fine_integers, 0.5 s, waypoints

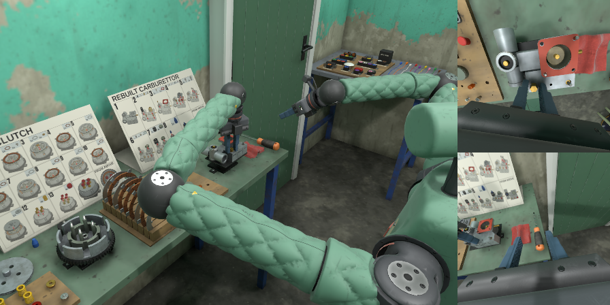R 666 -342 1016, 79 -1 -62, -1 -100 0, 48. L 752 -109 933, 0 0 -100, -38 -93 0, 22. Base. Camera 49 835 1626, 52 -68 -52, -79 -61 2
66574,-34204,101629,28224,-167,13764,4792,75192,-10879,93307,-30827,6009,22,2193,0,0,0

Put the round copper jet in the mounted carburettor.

66586,-34199,101626,28225,-168,13765,4792,75095,-10708,94474,-30793,6144,39,2193,2,3,-1
